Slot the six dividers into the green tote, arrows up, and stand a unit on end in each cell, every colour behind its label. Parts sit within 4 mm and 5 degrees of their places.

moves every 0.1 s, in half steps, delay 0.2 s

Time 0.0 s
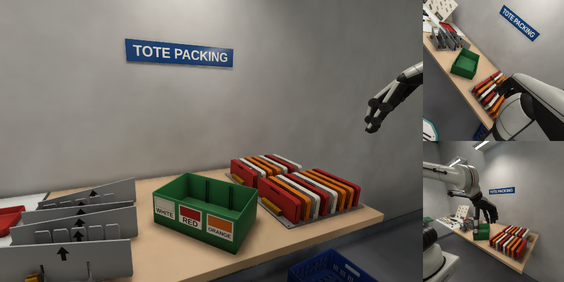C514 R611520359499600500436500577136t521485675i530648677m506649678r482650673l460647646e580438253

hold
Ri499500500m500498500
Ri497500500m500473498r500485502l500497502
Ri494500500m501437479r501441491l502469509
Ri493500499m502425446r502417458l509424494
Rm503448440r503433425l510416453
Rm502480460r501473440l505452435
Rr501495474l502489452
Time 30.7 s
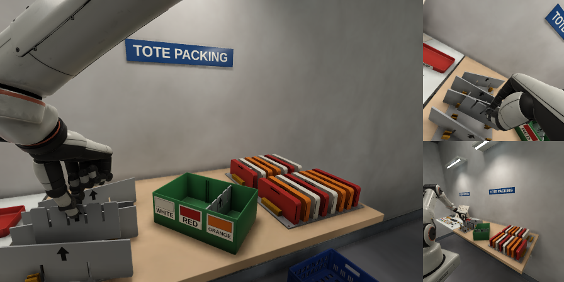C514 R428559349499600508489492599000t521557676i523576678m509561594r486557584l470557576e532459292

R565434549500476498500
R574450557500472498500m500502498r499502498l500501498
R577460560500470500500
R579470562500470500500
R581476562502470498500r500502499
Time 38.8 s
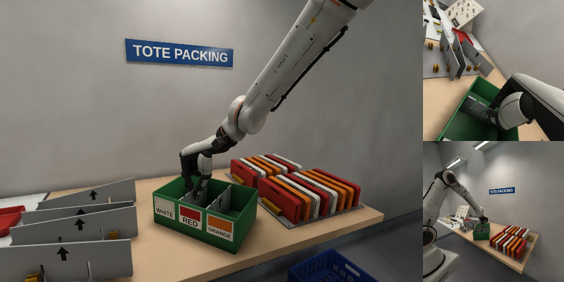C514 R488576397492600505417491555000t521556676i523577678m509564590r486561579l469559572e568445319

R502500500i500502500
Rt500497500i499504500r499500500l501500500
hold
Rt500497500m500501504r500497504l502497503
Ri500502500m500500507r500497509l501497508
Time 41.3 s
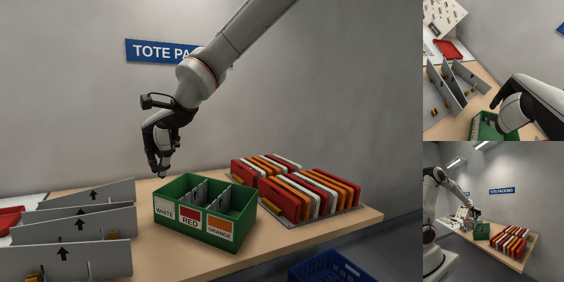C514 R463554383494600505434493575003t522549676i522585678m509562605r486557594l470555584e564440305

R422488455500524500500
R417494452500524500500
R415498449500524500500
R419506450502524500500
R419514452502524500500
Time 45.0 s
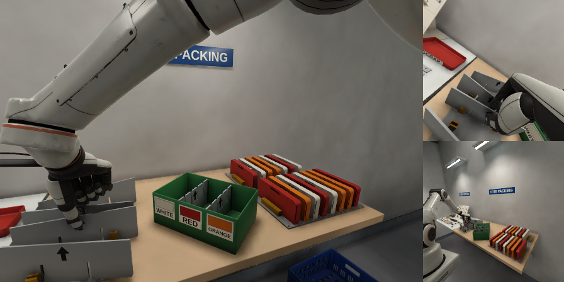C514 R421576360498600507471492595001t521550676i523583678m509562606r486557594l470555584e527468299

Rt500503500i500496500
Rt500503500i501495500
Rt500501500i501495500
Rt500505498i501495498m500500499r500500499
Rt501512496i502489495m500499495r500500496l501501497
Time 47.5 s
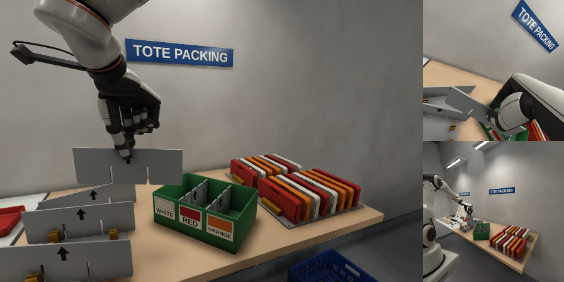C514 R453535369501600508511492599000t522556676i523575678m509564589r486560580l469559573e548446296

R598502531501536496500
R597512528501536496500
R593522528501534496500
R575536523501528496500
R554546515501520496500
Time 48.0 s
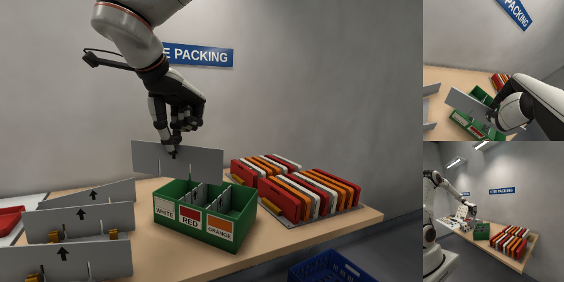C514 R479536377504600506543492590000t522556676i523575678m509564589r486560580l469559573e556442298

R531548509501512496500
R513542504
R504524499
hold
hold
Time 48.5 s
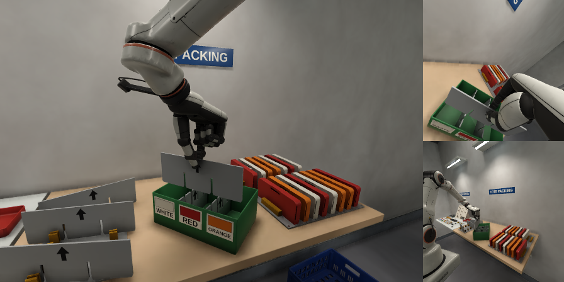C514 R491547381507600506557491582000t522556676i523575678m509564589r486560580l469559573e555443302

R504496501
R504498501
R502504500498498500500
R500512500496496497500
R500514500
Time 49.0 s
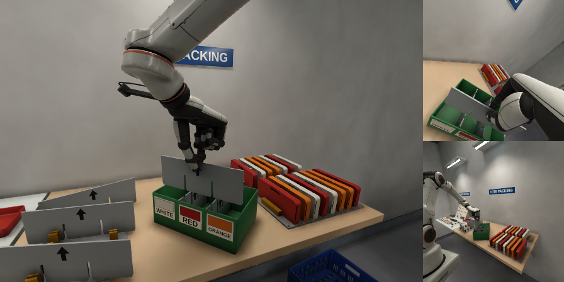C514 R492548381507600506557491582000t522556676i523575678m509564589r486560580l469559573e555443302

R500512500498498498500
R500510502
R497508504
R498504502
R500502500
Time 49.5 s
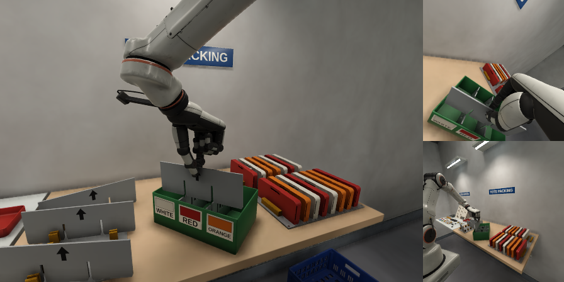C514 R491552381510599504554491583000t522556676i523575678m509564589r486560580l469559573e552445303

R504504499501500504500
R509506497503500507500
R511504496503500507500
R509502495503500505500
hold
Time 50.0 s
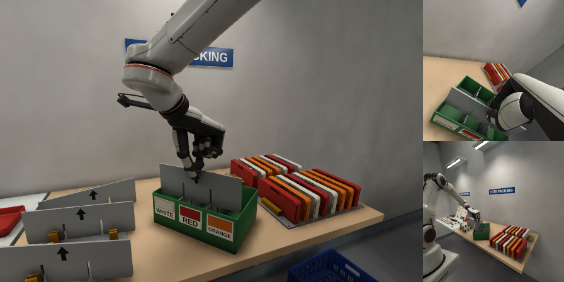C514 R491554381507600505555492583000t522556676i523575678m509564589r486560580l469559573e553445303

hold
hold
R504508499500500502500
R504518499502500502500
R504528499
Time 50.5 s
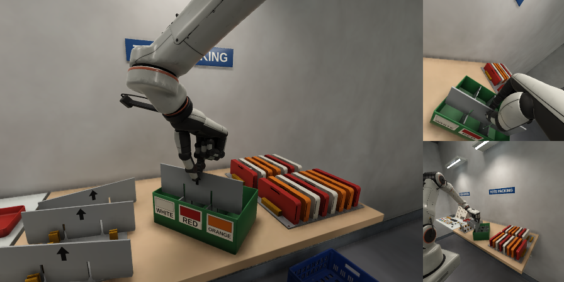C514 R491555380505600506555492583000t522556676i523575678m509564589r486560580l469559573e554444302

R502534498t503516495r499501499
R502544498
R502550498
R502550498
R504542501
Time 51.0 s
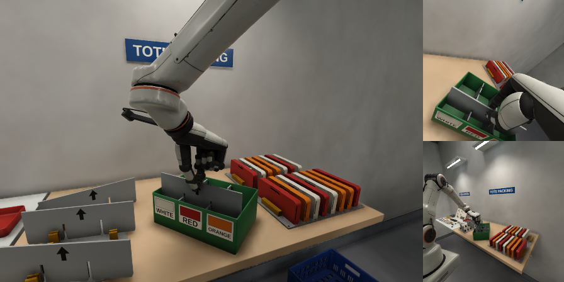C514 R492564380505600507555492583000t522557676i523576678m509564589r485561580l469559573e551446304

R504528501
R502518498
R502514498
R502512500
hold
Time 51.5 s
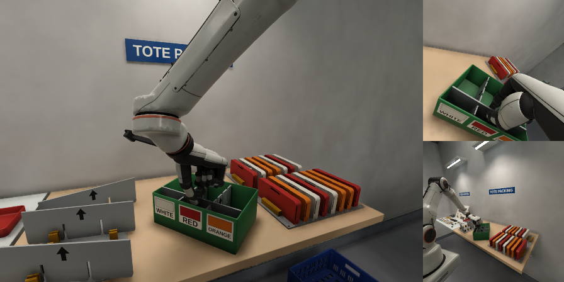C514 R492575380505600507555491583000t522557676i523576678m509564589r485561579l469559572e547450306

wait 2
R504502499t501508497i501492497
Rt500499500i500499500l500500501
Ri500501500l500500501
Rt500499500i500501500l501500500
Rt500498500i500502500l501500500
Rt500497500i499502500
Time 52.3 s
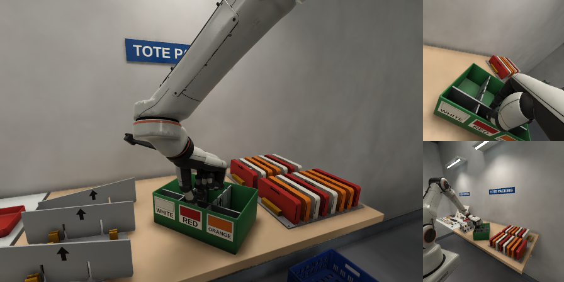C514 R492576380504600507555491583000t521555676i523577678m509564589r485561579l468559573e546451307

Rt500495500i499504499
Rt500494500
Ri500502500
Rt500493501
R501490496t500494502
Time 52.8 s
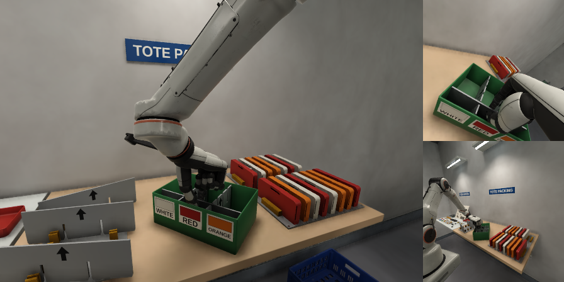C514 R492576381504600507555492583000t522554675i523581677m509564589r485561579l469559573e546451307

R501474496t501494502r501500500l499500500
R500456498t500492502i499502500m500499507r501498506l500498505
R500442498t499496501m500499506r501498505l500499505
R491440492500498500500t499500500m499499511r500498509l501499505
R473444481500492500500t500503499i500501500m499500506
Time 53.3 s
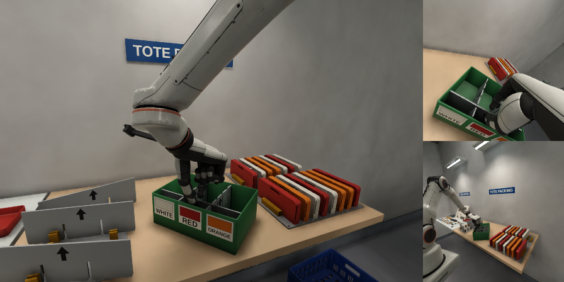C514 R491570380504600507555492583006t522546677i522583678m510563593r486559583l468558576e548449305

R453450466500486500500m499501505r499499507l502497505
R437458455500482500500m500500503r500500503
R428468447500480500500m500500503r500500503l501499504
R422476444500478502500m500500503
R422482444498478502500
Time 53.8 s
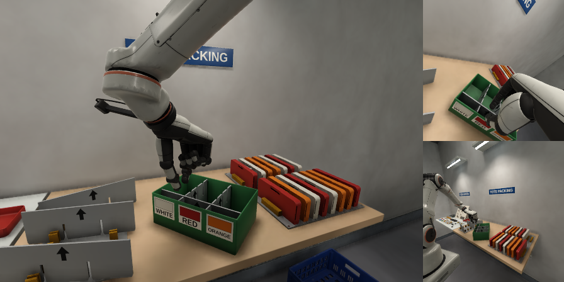C514 R479556372503600508545491589004t522548676i522585678m509562602r486558592l470555583e550445300

R422484444498478502500m500499502
R422486444500478502500
R422490444500478502500
R422494444498476502500
R422496444498476502500
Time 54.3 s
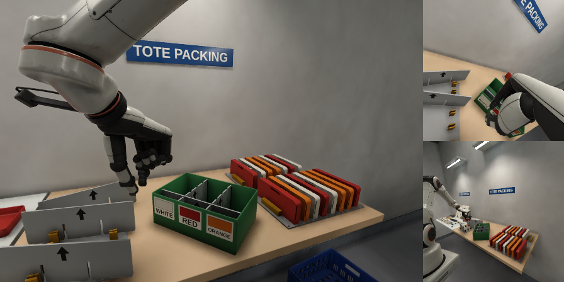C514 R457552356502600508526492596003t522548676i522585678m509562605r486558594l470556584e544448294

R422504444500478502500
R422514444500478502500
R431526452499480504500
R445540462499484504500
R466546474497490504500
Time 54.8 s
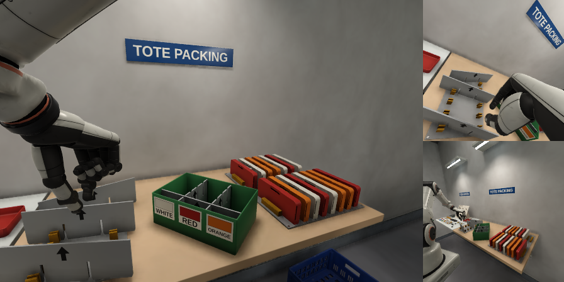C514 R434554341501600508504492600003t522548676i522585678m509562605r486558594l470556584e534456289

R486544487497494504500
R498530498
R504514501500500502500
hold
hold
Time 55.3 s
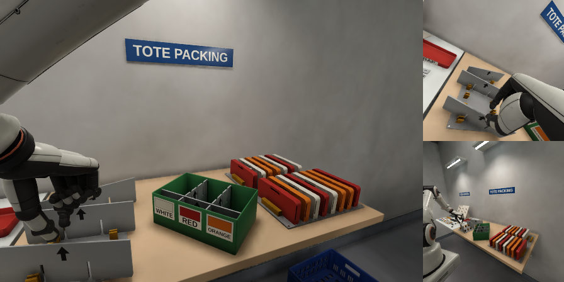C514 R427565336499600507498493600003t522548676i522585678m509562605r486558594l470556584e528462287

R502512500
R502528500
R502532500
R502526500
R502522500
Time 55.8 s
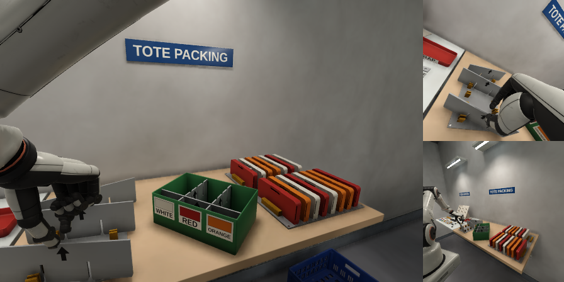C514 R427569336499600507498493600003t522548676i522585678m509562605r486558594l470556584e527463287

R502520500
R504518499
R504516499
hold
R502500500
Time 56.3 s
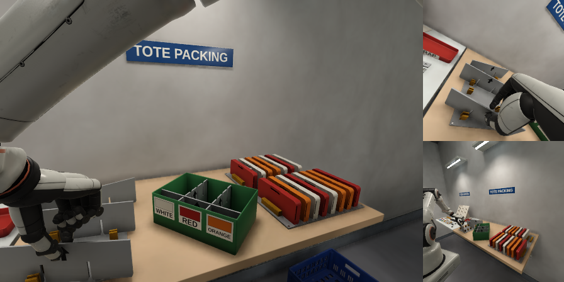C514 R427575336499600507498493600003t522548676i522585678m509562605r486558594l470556584e525466288

hold
Rt500503501i500496501
hold
Rt500504500i501494500
Rt500505500i501493500
Rt500505500i501493500
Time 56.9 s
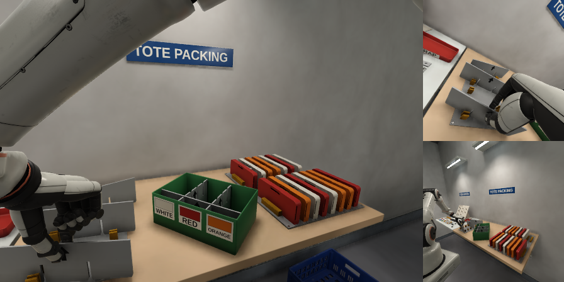C514 R427576336499600507498493600000t522550677i522582679m509562605r486558594l470556584e525467288

Rt499505500
Rt500503499i501494498
Rt501510496i502489496m500500497r500500497l500500498
Rt501517493i502484494m500499495r500500496l501500496
Rt502522492i502485494r500500496l501501496
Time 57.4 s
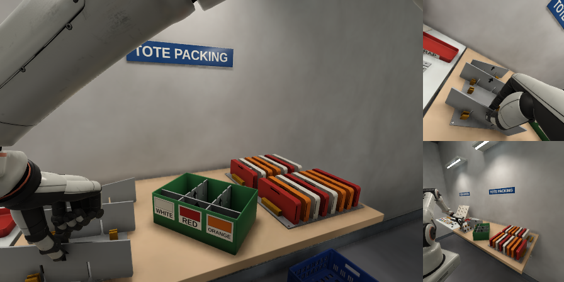C514 R427576336499600507498493600000t522554677i524575679m509562605r486558594l470556584e525467288

R502484498t502522493i502487495m500500495r500500496l501501496
R502460498t502521493m500500495r500500496l501501497
R504430501m500500496r500501496l500501497
R508408503m500500496r500501496l500501497
R514402511500502500500i502488495m500500496r499501496l500501497
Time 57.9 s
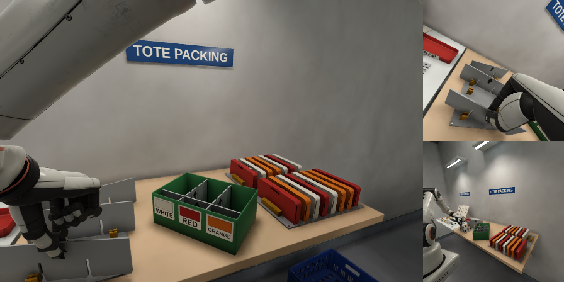C514 R427573336499600507498493600000t522552677i524571677m509561597r486558587l470557578e526465287

R527406521500506498500m500500496r499501496l500501497
R543418532500512498500m500501497r500501497l500501497
R558430542500516498500
R569442550500518498500m500502498r500502498l500501499
R574454555500518498500
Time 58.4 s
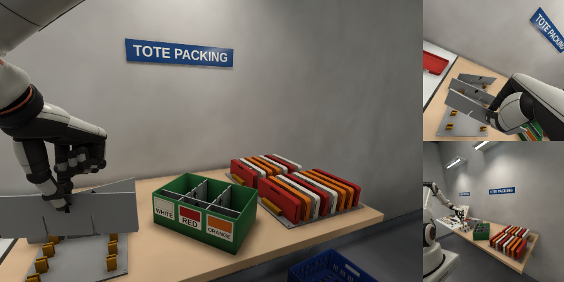C514 R432549340500600507502493600000t522552677i524571677m509561591r486559581l469559573e535455288

R578466558500520498500
R580474558500522498500
R581478560500522498500
R583484561501522496500
R581490560501520496500
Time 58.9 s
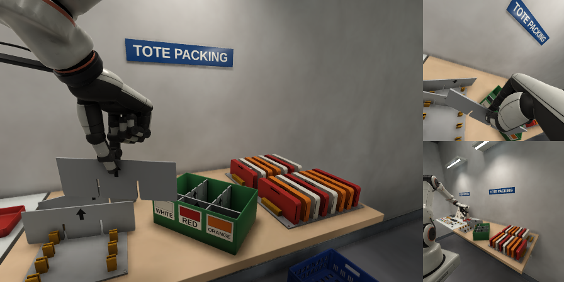C514 R452537355501600507520493598000t522552677i524571677m509563589r486561580l469560572e546446292

R583494563501522496500
R585496563500522498500
R581498560500522498500
R581506560501522496500
R581516560503520496500t503522493i502489496
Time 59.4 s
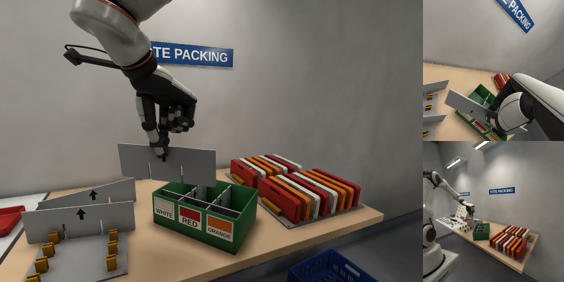C514 R474535372504600506539493592000t522552677i524571677m509563589r486561580l469560572e554442297

R572530553502518498500
R556540540500514498500
R534546524500510498500
R518546511
R508532501
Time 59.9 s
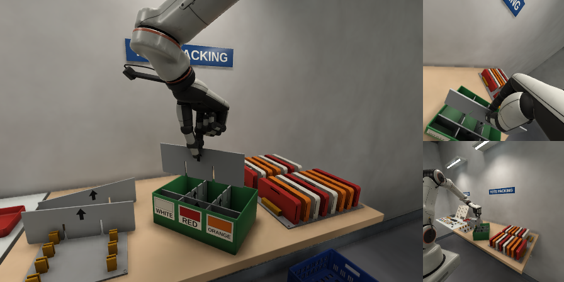C514 R493541386506600505554493584000t522552677i524571678m509563589r486561580l469560572e558442303

R502514498
hold
hold
R502496500
R504500503498500500500
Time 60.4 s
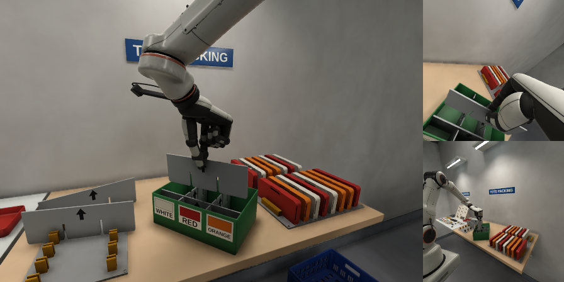C514 R495549388507600505556492583000t522552677i524571678m509563589r486561580l469560572e556443304

R503506505493502503500
R503508507491502505500
hold
R504502501
R502508498500498498500
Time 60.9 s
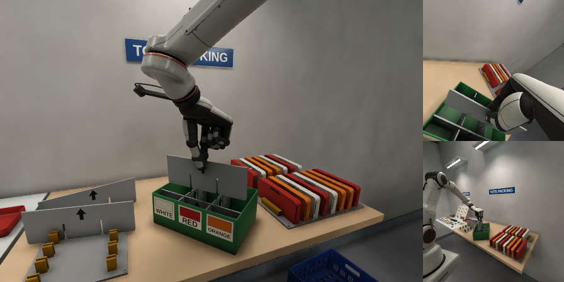C514 R495550389505600501557496582000t522552677i524571678m509563589r486561580l469560572e556444306

R500512500t504522492i502490496
R498510502
R498506502
R498502502
R500502500502502502500
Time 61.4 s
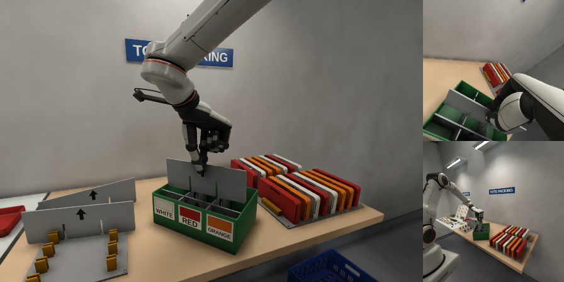C514 R495553389506600501556496583000t522552677i525571678m509563589r486561580l469560572e555445307

R505506497501500504500
R509506495503500507500
R511504496503500507500
R509500497501500504500
hold
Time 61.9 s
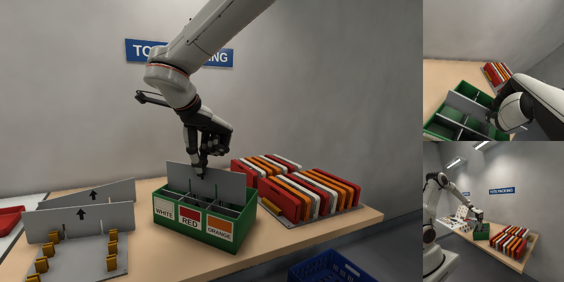C514 R495555389503600502557496582000t522552677i525571678m509563589r486561580l469560572e555445306

R502498498
hold
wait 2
R504508499
R504518499
R504528501500502500500
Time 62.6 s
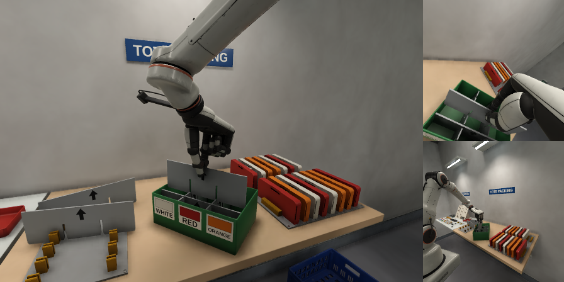C514 R496555389502600503557497582000t522552677i525571678m509563589r486561580l469560572e556444306

R502534500
R502544498
R502550498
R502550500
R502544500
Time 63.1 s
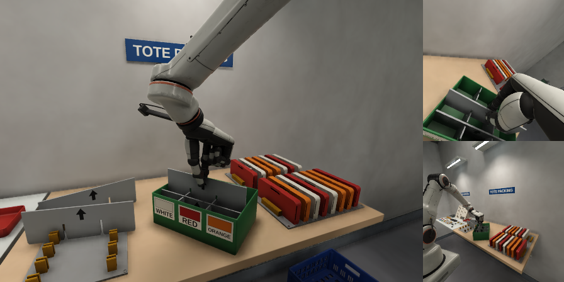C514 R496564389502600502557497582000t522552677i525571678m509563589r486561580l469560572e553447308

R504530499
R502518498
R502512498
R502512498
hold
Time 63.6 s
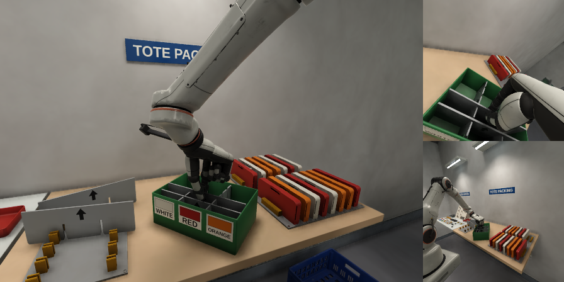C514 R496574389502600503557497582000t522552677i525571678m509563589r486561580l469560572e549450311

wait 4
R502500500t502512497i500495499
Rt500501500i500501500
Rt500499500
Rt500499500i500501501
Rt501499499i500503501
